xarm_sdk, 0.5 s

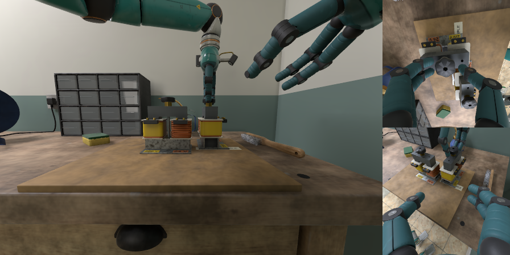R 449 -6 182, 48 67 -56, 81 -58 0, 85, tips 0 -51 145, 12 50 147, -12 51 147. L 595 145 161, -1 0 -100, -97 -23 1, 47, tips 0 32 145, 12 -32 146, -12 -31 146. Base. Camera 184 36 118, 92 38 -12, 38 -92 0
right.set_servo_cartesian([449.0, -5.8, 181.7, 179.7, -55.8, 54.8])
right.set_gripper_position(571)
right.move_thumb(0.0, -51.4, 145.2)
right.move_index(11.5, 50.2, 146.9)
right.move_middle(-11.5, 50.8, 146.8)
left.set_servo_cartesian([595.3, 145.3, 160.5, 179.5, 0.3, -76.6])
left.set_gripper_position(314)
left.move_thumb(0.0, 32.1, 145.1)
left.move_index(11.5, -31.6, 146.4)
left.move_middle(-11.5, -31.5, 146.4)
base.move(0.0, 0.0, 0.0)

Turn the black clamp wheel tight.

right.set_servo_cartesian([449.0, -6.0, 181.8, 179.7, -55.8, 54.8])
right.set_gripper_position(572)
right.move_thumb(0.0, -51.5, 145.2)
right.move_index(11.5, 50.7, 146.6)
right.move_middle(-11.5, 51.5, 146.3)
left.set_servo_cartesian([595.6, 144.2, 161.1, 180.1, 0.7, -13.7])
left.set_gripper_position(315)
left.move_thumb(0.0, 31.9, 145.1)
left.move_index(11.5, -31.7, 146.4)
left.move_middle(-11.5, -31.3, 146.4)
base.move(0.1, -0.2, 0.0)
